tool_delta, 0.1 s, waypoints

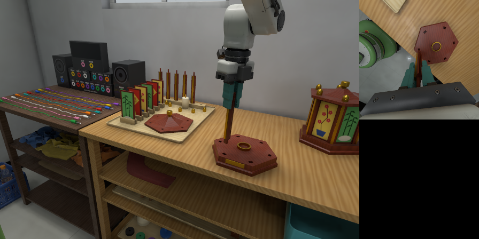R 157 208 624, 0 100 0, 88 0 48, 18. Base. Camera 415, 1 39 92, 100 -3 0

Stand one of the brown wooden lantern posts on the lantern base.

R498499507500500500491 B500499501
